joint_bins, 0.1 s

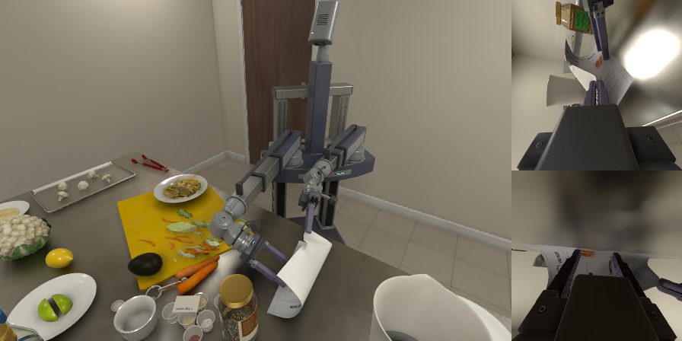R joints 31 145 136 62 -89 90, 744 -345 914, 47 75 -46, -85 53 0, 59. L joints -43 39 57 -53 -26 -17, 630 -248 961, 90 -34 -27, -34 -18 -92, 2. Torso joints 535. Camera 1238 -474 1533, -87 9 -48, 12 99 -3

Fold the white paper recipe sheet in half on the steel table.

128 128 128 128 128 128 190 126 129 129 129 123 114 1 128
